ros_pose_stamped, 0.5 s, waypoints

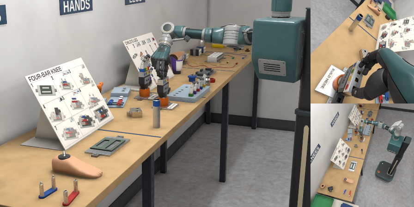R 645 -128 934, 0 3 -100, -21 98 3, 44, tips 13 11 126, 23 77 126, 6 62 122, -10 42 56, -22 42 51. Base. Camera -582 1755 1408, 54 -80 -26, -83 -56 0
pose: {position: {x: 0.6453, y: -0.1282, z: 0.9341}, orientation: {x: -0.105, y: 0.994, z: 0.015, w: 0.004}}
gripper: {position: 0.0441}
thumb: {thumb_x: 0.0134, thumb_y: 0.0108, thumb_z: 0.1257}
index: {index_x: 0.0226, index_y: 0.0773, index_z: 0.1260}
middle: {middle_x: 0.0058, middle_y: 0.0624, middle_z: 0.1217}
ring: {ring_x: -0.0104, ring_y: 0.0423, ring_z: 0.0558}
little: {little_x: -0.0220, little_y: 0.0415, little_z: 0.0508}
base: {forward: 0.0000, left: 0.0000, turn_left: 0.000}

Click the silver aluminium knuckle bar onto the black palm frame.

pose: {position: {x: 0.6453, y: -0.1249, z: 0.9324}, orientation: {x: -0.108, y: 0.994, z: 0.006, w: -0.001}}
gripper: {position: 0.0293}
thumb: {thumb_x: 0.0157, thumb_y: 0.0259, thumb_z: 0.1247}
index: {index_x: 0.0229, index_y: 0.0780, index_z: 0.1264}
middle: {middle_x: 0.0058, middle_y: 0.0679, middle_z: 0.1237}
ring: {ring_x: -0.0101, ring_y: 0.0411, ring_z: 0.0597}
little: {little_x: -0.0217, little_y: 0.0405, little_z: 0.0539}
base: {forward: 0.0000, left: 0.0001, turn_left: 0.001}
